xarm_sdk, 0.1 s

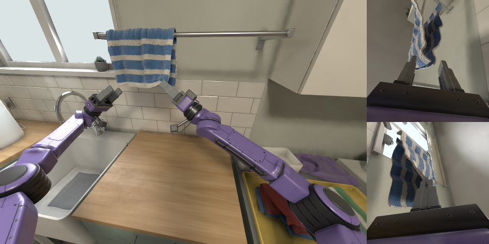R 585 162 477, 30 79 54, -86 -1 50, 3. L 647 411 427, 28 -75 60, 91 0 -42, 49. Base. Head 10 30. Camera 139 16 596, 85 15 -50, 17 -98 0
right.set_servo_cartesian([585.5, 162.1, 476.6, 43.2, 42.8, 123.3])
right.set_gripper_position(28)
left.set_servo_cartesian([646.7, 411.3, 426.6, -34.8, 42.8, -115.1])
left.set_gripper_position(439)
base.move(0.0, 0.0, 0.0)
head.move(9.9, 30.0)

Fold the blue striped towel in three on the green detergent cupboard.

right.set_servo_cartesian([585.7, 162.0, 476.5, 43.3, 42.7, 123.3])
right.set_gripper_position(1)
left.set_servo_cartesian([644.1, 400.0, 419.9, -22.1, 40.9, -104.5])
head.move(9.8, 30.0)
